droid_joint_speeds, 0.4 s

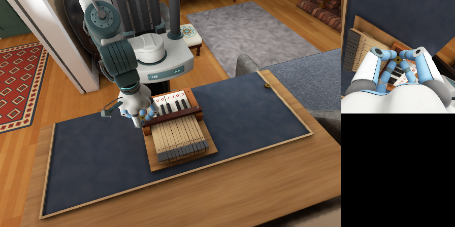R joints 90 -99 15 113 0 51 -157, 406 -114 126, 0 0 -100, -97 26 0, 19, tips 0 -18 157, 18 0 157, 0 20 157, -20 0 157. Torso joints 541. Base. Camera 751 -75 621, -55 11 -83, 29 96 -6

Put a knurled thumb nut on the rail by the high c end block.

[0.00, 0.00, 0.05, 0.03, 0.00, -0.08, 0.00, 0.97, 0.000, 0.000, 0.000, 0.000, 0.000, 0.000, 0.000, 0.000, 0.000, 0.000, 0.000, 0.000, 0.000, 0.000, 0.000, 0.000]
